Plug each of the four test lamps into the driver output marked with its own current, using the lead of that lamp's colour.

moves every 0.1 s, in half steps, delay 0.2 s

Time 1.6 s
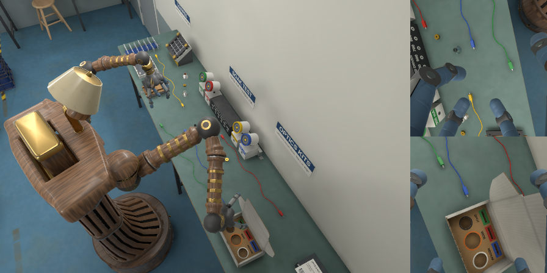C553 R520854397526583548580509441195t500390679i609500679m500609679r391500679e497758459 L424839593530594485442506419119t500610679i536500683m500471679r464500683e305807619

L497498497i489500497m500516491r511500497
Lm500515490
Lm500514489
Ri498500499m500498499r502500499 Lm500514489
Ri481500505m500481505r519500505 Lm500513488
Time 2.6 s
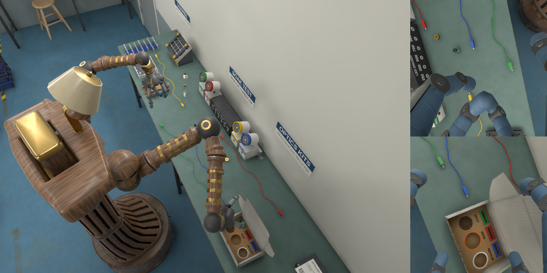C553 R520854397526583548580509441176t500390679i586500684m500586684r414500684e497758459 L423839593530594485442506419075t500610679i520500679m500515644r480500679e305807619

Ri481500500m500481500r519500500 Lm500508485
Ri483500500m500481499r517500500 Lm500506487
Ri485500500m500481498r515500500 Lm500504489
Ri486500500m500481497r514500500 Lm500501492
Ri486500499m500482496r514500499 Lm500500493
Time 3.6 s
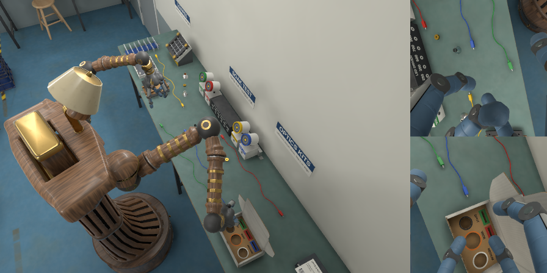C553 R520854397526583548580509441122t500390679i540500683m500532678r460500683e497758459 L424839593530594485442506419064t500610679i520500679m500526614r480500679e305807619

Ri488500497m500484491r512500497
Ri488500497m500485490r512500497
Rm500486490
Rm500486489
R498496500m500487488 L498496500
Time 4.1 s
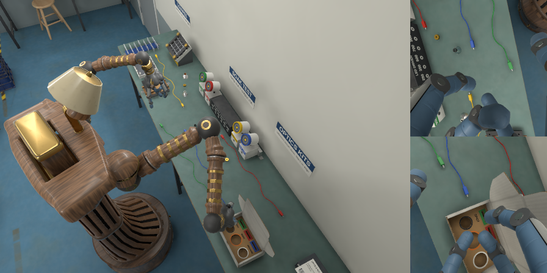C553 R520854397526583548580509441098t500390679i522500680m500508664r478500680e497758459 L423839593530594485442506419064t500610679i520500679m500526613r480500679e305807619

R498488500m500488488e499490506 L498488500e504490501
R496476499m500489487e499480504 L499476498e504480501
R497468497m500489487e499470504 L499468498e504470501
R499460498m500490486e499464504 L497460497e504464501
R499450498m500491486e497456505 L496450499e504456501
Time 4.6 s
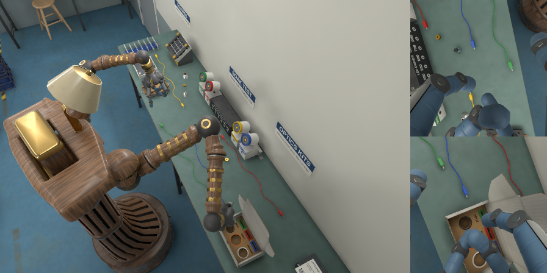C553 R519849397526583548580509441078t500390679i519500679m500487644r480500679e497754459 L424835593530594485442506419064t500610679i520500679m500526613r480500679e305802619

R498450500m500492486e497456505 L498448500e506454501
R498454500m500493485e497458505 L498452500e506456501
R498458500m500494486e499460506 L499458498e506460501
R499458498m500497489e499462504 L499460498e504462501
R499458498m500499491e499462504 L498458500e504460501
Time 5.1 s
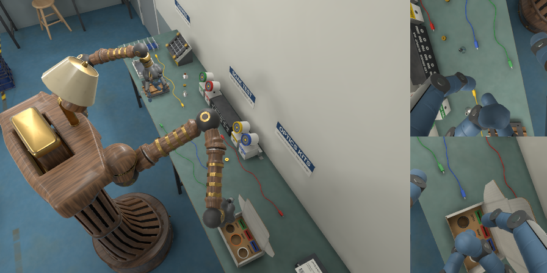C553 R519836397526583548580509441066t500390679i519500679m500475623r481500679e496741459 L423822593530594485442506419064t500610679i520500679m500526613r480500679e305790620

R499460498m500500494e499462504 L498460500e504462501
R498458500e499462506 L499458498e504462501
R498460500e499462506 L497460497e504462501
R498460500e499462504 L496458499e504462501
R499458498e499460504 L498458500e504460501
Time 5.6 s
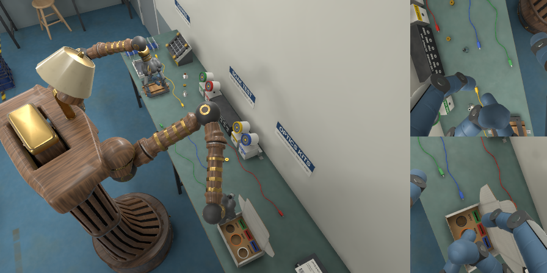C553 R520825397526583548580509441065t500390679i519500679m500474614r481500679e496730459 L424811593530594485442506419064t500610679i520500679m500526613r480500679e305779620

R499456498e499460504 L499456498e506458501
R497458497e499462506 L499458498e504460501
R496464499e499464506 L499462498e504464501
R498462500e499464506 L498462500e504464501
R498458500e499462506 L498458500e504462501
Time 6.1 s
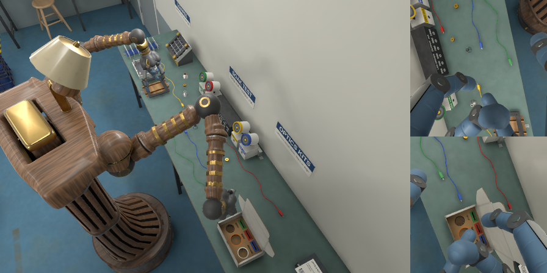C553 R519814397526583548580509441065t500390679i519500679m500474614r481500679e497719459 L424799593530594485442506419064t500610679i520500679m500526613r480500679e305767620

R499460498e499462504 L496458499e504462501
R499462498e499464504 L497462497e504464501
R499462498e499464506 L499462498e506464501
R498466500e500466506 L499466498e506466501
R498474500e503472505 L498474500e502472500
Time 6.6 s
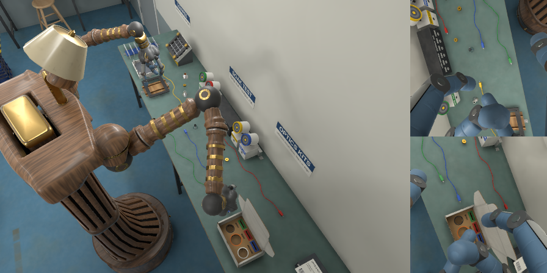C553 R520803397526583548580509441065t500390679i519500679m500474614r481500679e497708459 L424789593530594485442506419064t500610679i520500679m500526613r480500679e305757620

R497484497e501482502 L498484500
R497494497e499496504
hold
hold
hold
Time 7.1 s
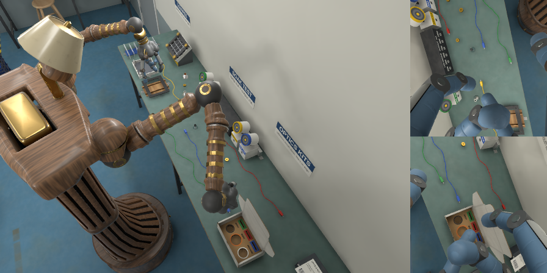C553 R520800397526583548580509441065t500390679i519500679m500474614r481500679e497704459 L424785593530594485442506419064t500610679i520500679m500526613r480500679e305753619

hold
L497498497 B501499497
B506495486
B512489469
B518483453
B523479442
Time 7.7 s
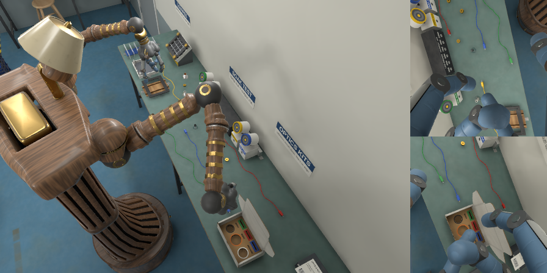C553 R519799392528583547579508439065t500390679i519500679m500474614r481500679e501704452 L428785591530594484439506421064t500610679i520500679m500526613r480500679e316753621

B525478438
B523479441
B519482450
B513487464
B506494482
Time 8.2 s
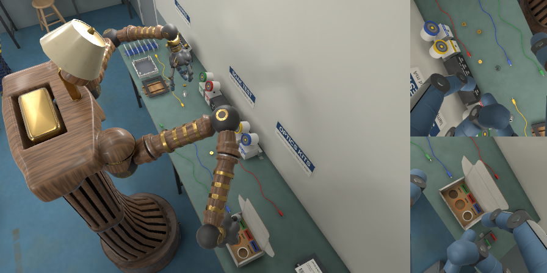C553 R521801351537584540562509422065t500390679i519500679m500474614r481500679e514704417 L480786565525594478422506437064t500610679i520500679m500526613r480500679e370753623

hold
hold
hold
R504502499
hold
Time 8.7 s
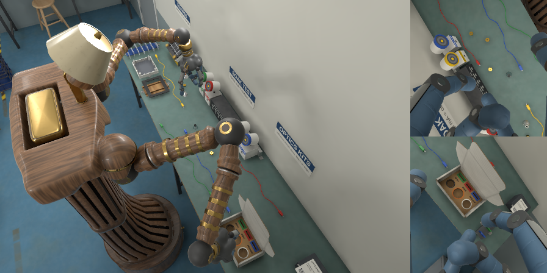C553 R517799347539583539560509420065t500390679i519500679m500474614r481500679e515704412 L482785562525594477421506439064t500610679i520500679m500526613r480500679e377753622

hold
hold
hold
hold
Lt500498500
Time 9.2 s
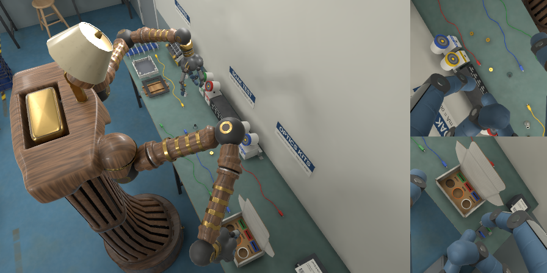C553 R519800346539583539560509420065t500390679i519500679m500474614r481500679e515704412 L484785561525594477420506440064t500610679i520500679m500526613r480500679e378753622

Lt500482503
Lt500465507
Lt500474506
Lt500466501
Lt500462496
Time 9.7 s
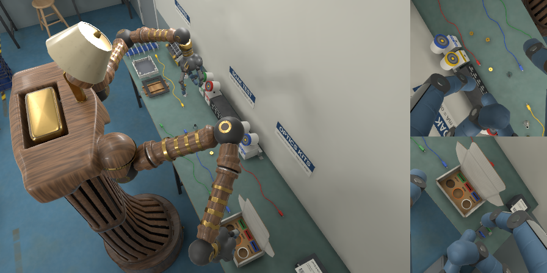C553 R519800346539583539560509420065t500390679i519500679m500474614r481500679e515704412 L484785562525594477421506440035t500581685i520500679m500526613r480500679e377753622

Lt500464495
Lt500472495
Lt500477495
Lt500478494
Lt500479492
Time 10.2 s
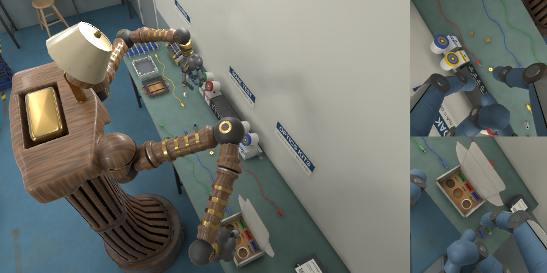C553 R518800346539583539560509420065t500390679i519500679m500474614r481500679e515704412 L484785562525594477421506440000t500536680i520500679m500526613r480500679e377753622

Lt500479491
Rt500506501 Lt500480490
Rt500526506 Lt500481490
Rt500535507 Lt500482489
Rt500530505 Lt500483488
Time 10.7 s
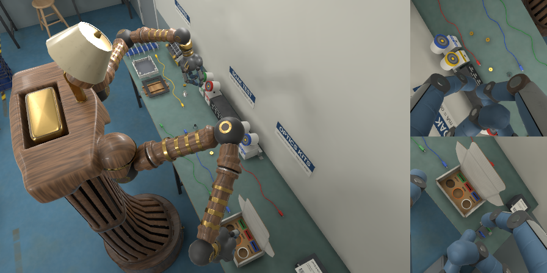C553 R519800346539583539560509420061t500394680i519500679m500474614r481500679e515704412 L484785562525594477421506440000t500502667i520500679m500526613r480500679e378753622

Rt500539498 Lt500484485
Rt500538495 Lt500488487
Rt500533494
Rt500526494 Lt500493491
Rt500523494 Lt500494491
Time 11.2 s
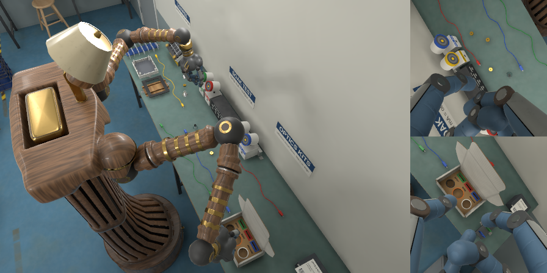C553 R519800346539583539560509420000t500459681i519500679m500474614r481500679e515704412 L484785562525594477421506440000t500482652i520500679m500523612r480500679e378753622

Rt500522493 Lt500494492
Rt500521492
Rt500520490 Lt500495495
Rt500520489
R498500500500498500500t500519489 L498500500t500495495
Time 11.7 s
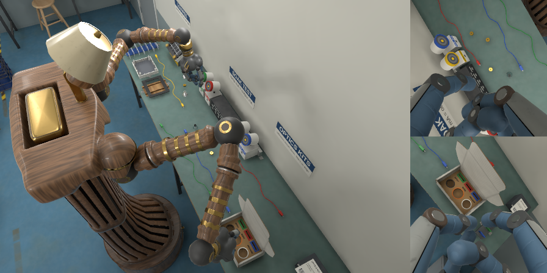C553 R519800346539583539560509420000t500490672i519500679m500474614r481500679e515704412 L484785562525594477421506440000t500481650i520500679m500524611r480500679e377753622

R504502499495488505500t500518488 L504506501497498497500t500495495
R513506499489476510500t500517485 L512516501493496494500t500495496
R523512500482462516500t500512487 L521526505488492489500t500494495
R531514500474450522500t500509490 L529532507485490486500t500494492
R536516497468440527500t500507491 L535538509484490483500
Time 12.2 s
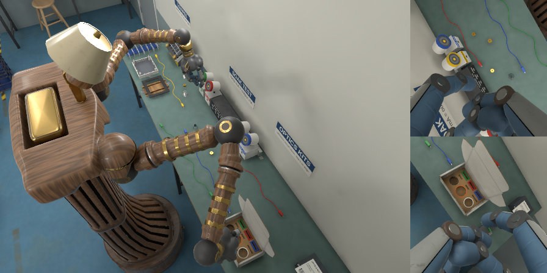C553 R521802346526589538573508432000t500517654i519500679m500477612r481500679e516708417 L487788562530592473423506437000t500482652i520500679m500523612r480500679e376758621

R539516493466434528500t500506491 L537542509482488481500
R542514488463434530500t500506492 L537540507481488479500
R543510484461434531500 L536538505481488479500
R548506481461434531500 L536538505481486479500
R554504481461434531500t500505495 L536536503481486477500t500495495
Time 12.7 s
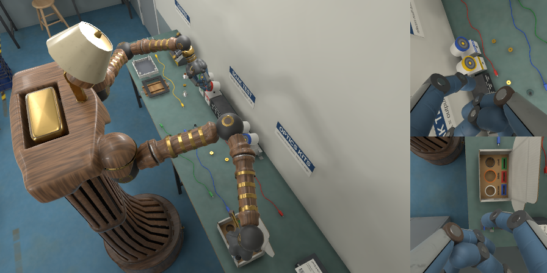C553 R530806343487598514596516476000t500519650i519500679m500477612r481500679e516725435 L498798564546581463430507429000t500481649i520500679m500524611r480500679e371779618

R561502478459434531500t500505495 L537534501483488477500
R565500479459436531500t500505496 L537534501483488479500t500495495
R571496481459436531500t500506495 L537534499483486479500t500495496
R575494482459436531500t500506492 L536530497483486477500t500494495
R579494483459438531500 L534528494483486477500t500494492
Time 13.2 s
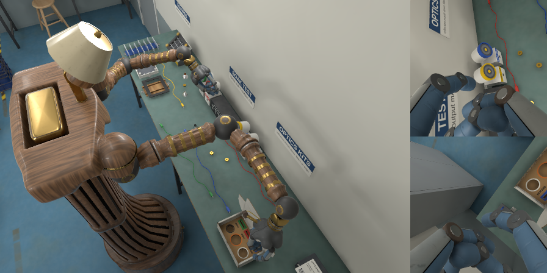C553 R546806336465586462586546524000t500518652i519500679m500477612r481500679e513748450 L509808565564563457440506420000t500482651i520500679m500524611r480500679e366801609

R583494484459440531500 L535528492483488477500
R586496487459442531500e472588522 L535526490483488477500
R589496490459442533500 L534524488483486477500
R589498492461442533500 L535522484483486477500
R588500494461444533500t500505495 L534520482483488479500t500495495
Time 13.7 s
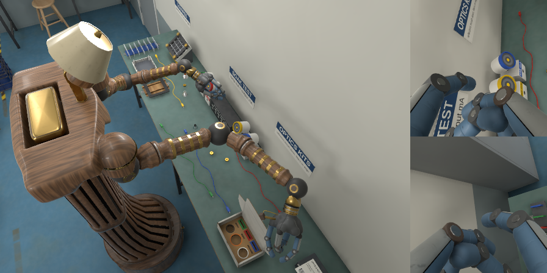C553 R571803331478553418546580539000t500519649i519500679m500477611r481500679e506771457 L520815563580541456451503413000t500481649i520500679m500524611r480500679e364822594

R588502496461446533500 L532518479483488479500
R586506495463448534500t500505496 L532516479483486479500t500495495
R584506493463448534500 L531512475483486479500t500495495
R581508492462450536500 L531510475483486479500t500495496e519552424
R574510492464452536500t500506492 L530506472483486479500t500495496e519546424
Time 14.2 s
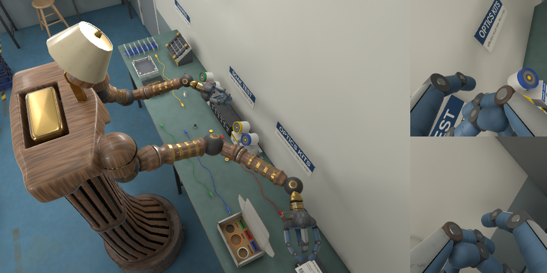C553 R597802331513519403499598519000t500518651i519500679m500476612r481500679e500792454 L530820559591517462462496408000t500482651i520500679m500524611r480500679e366837576

R571512489464452536500 L528504472483484479500t500494495e519538433
R567512488462454536500t500506492 L525502473482484481500t500494492e518534437
R561512489462456536500 L525498475482484483500
R553512487462458536500 L522496479482484483500t500494492
R545510485463458534500t500505495 L519494480482482483500
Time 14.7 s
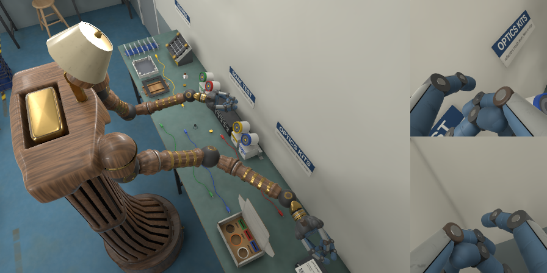C553 R622805330554497416462588472000t500519649i519500679m500477611r481500679e496806446 L540821552596492475474485405000t500481650i520500679m500523611r480500679e370848557

R537506485463460534500 L517492484481480485500
R533504486461462533500t500505495 L514490487481480487500t500495494
R526500486459462533500t500505495 L512490493479480486500t500495495
R518498486462464529500t500505496 L509490496480480489500e522514438
R509496490472472522500t500506495 L504494499485484492500t500495495e518510445
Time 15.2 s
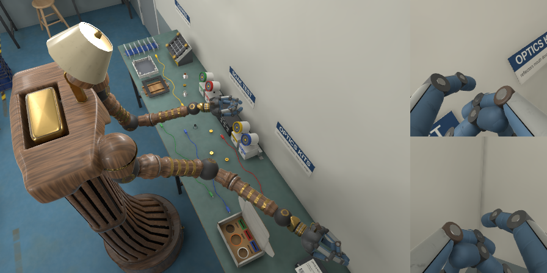C553 R634808328580493440454559433000t500518651i519500679m500476611r481500679e495815432 L545819549597478492486471405000t500481650i520500679m500524611r480500679e375853542

R502494492480482513500t500506492 L498494501489488495500t500495496
R499490496483486508500 L496494507490492498500t500494495
R498490500485486509500 L497490505493492496500t500494492e515506467
R498492500485488509500e493516463 L498490501493492496500e516506454
R499494496485488509500 L496496499492494498500e513504458
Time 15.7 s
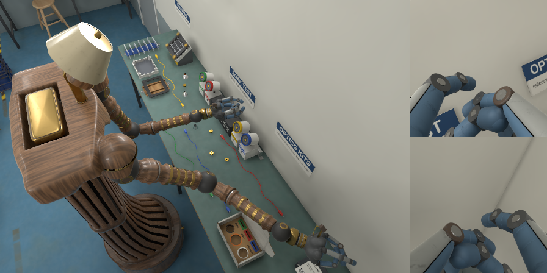C553 R638809328592497460463532413000t500519649i519500679m500477611r481500679e493821421 L547817550596472508496460408000t500482651i520500679m500523611r480500679e377855530

R499496498488488507500 L495492503494494499500e510502468
R498492501491490504500t500505495 L495490503494494499500e512502476
R497492503491492504500t500505495 L495492505494494499500e511500482
R497494503490492506500t500505496 L494498507494494499500t500495495e508500484
R497494503490492506500t500505496 L494500507496494499500t500495495e508500485
